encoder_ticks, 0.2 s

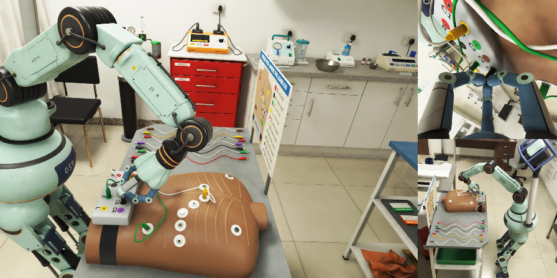R joints 26 48 76 -20 90 40, 360 -291 140, -70 -7 -71, 38 -88 -28, 4, tips 0 -11 132, 7 4 130, -8 5 132. Torso joints 303. Base. Camera 538 -828 631, 5 86 -50, 100 -2 6
2349,2590,2912,1819,3076,2504,4,0,-11,132,7,4,130,-8,5,132,303,0,0,2048

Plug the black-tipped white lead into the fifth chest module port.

2345,2577,2915,1817,3080,2502,26,0,-21,133,18,11,132,-19,11,133,303,0,0,2048
